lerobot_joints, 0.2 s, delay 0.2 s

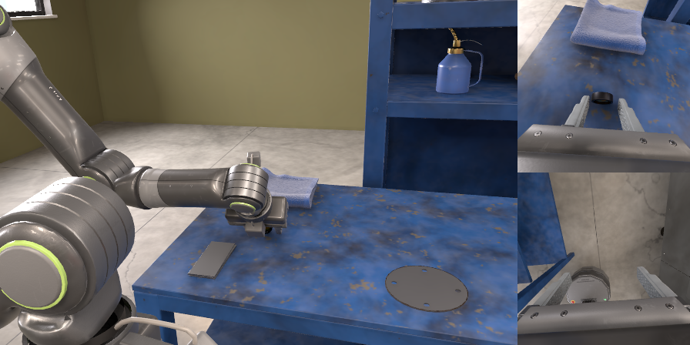R joints 48 11 68 13 -115 8, 641 -235 114, 0 0 -100, 0 -100 0, 110. L joints 34 6 64 -37 -103 93, 580 377 20, -8 70 -71, 99 11 0, 48. Torso joints 835. Camera 830 -433 453, -29 89 -35, 96 29 -4
{"right_j1.pos": 48.1, "right_j2.pos": 11.2, "right_j3.pos": 68.1, "right_j4.pos": 13.4, "right_j5.pos": -114.9, "right_j6.pos": 8.2, "right_grip.pos": 100, "left_j1.pos": 34.2, "left_j2.pos": 6.4, "left_j3.pos": 63.7, "left_j4.pos": -37.3, "left_j5.pos": -103.0, "left_j6.pos": 93.4, "left_grip.pos": 43, "t1.pos": 835.3}

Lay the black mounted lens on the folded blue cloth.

{"right_j1.pos": 48.1, "right_j2.pos": 11.2, "right_j3.pos": 68.1, "right_j4.pos": 13.4, "right_j5.pos": -114.9, "right_j6.pos": 8.2, "right_grip.pos": 100, "left_j1.pos": 34.0, "left_j2.pos": 6.2, "left_j3.pos": 63.8, "left_j4.pos": -37.9, "left_j5.pos": -102.9, "left_j6.pos": 93.5, "left_grip.pos": 37, "t1.pos": 835.3}
